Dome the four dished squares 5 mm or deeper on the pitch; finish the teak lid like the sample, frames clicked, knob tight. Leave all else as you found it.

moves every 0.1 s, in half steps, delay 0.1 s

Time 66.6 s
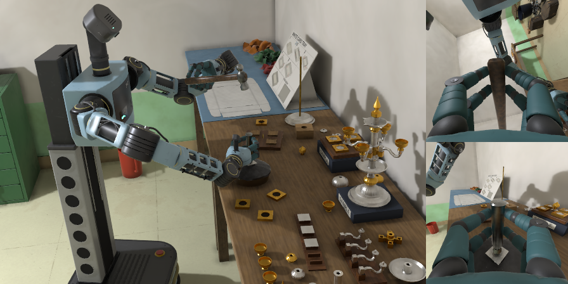C526 R521703652539500592592498461015t519486631i519517630m481516630r481486630e440661579 L476646688444502417535591479019t519517630i519482630m481486630r481520631e460694770

R498504500 L545800468560500589500t499469483m500544464e426588524
L547838464571500601500e430582510
L512638488529500540500e471530506
L474382512477500462500t500470484m500543466e520474501
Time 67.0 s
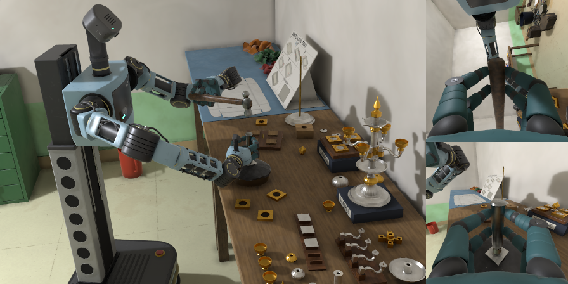C526 R521703652539500592592498461015t519486631i519517630m481516630r481485630e440661579 L480676685443501418505600498019t519517630i519482630m481485630r481519630e453702772

L453198534437498406500t501468483i500546462m500547464r500455462e567426485
R496502499 L446168539428500397500t500470484i500547461m500542468r500450460e586404464
L471366518468500455500i500547461m500542467r500450458e533466484
L510606489520500531500r500450459e468536514
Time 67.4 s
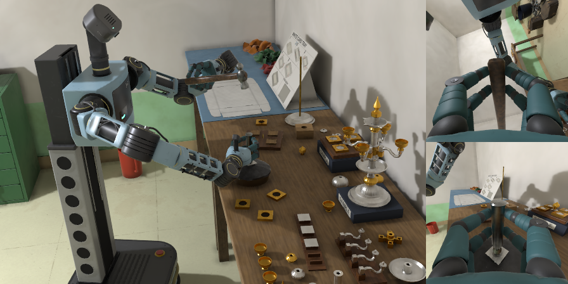C526 R521703652539500592592498461015t519486631i519517630m481516631r481486630e440661579 L476646688444502417535591479019t519517630i519482630m481486630r481520630e460694770

R498502500 L543798468560500589500t500469483i500546462m500545465e424586526
L547838464571500601500e430580510
R498504500 L512636488529500540500e471530506
L474382514477500462500e522476499
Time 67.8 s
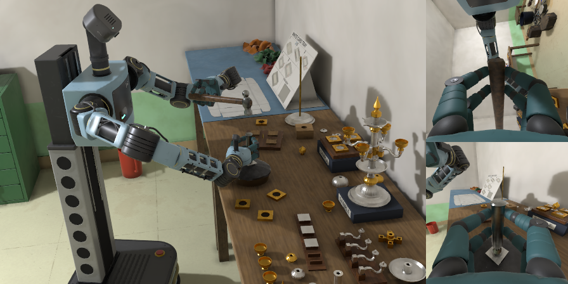C526 R521703652539500592592498461015t519486631i519517630m481516630r481485630e440661579 L480676685443501418505600498019t519517630i519482630m481485630r481519630e453702772

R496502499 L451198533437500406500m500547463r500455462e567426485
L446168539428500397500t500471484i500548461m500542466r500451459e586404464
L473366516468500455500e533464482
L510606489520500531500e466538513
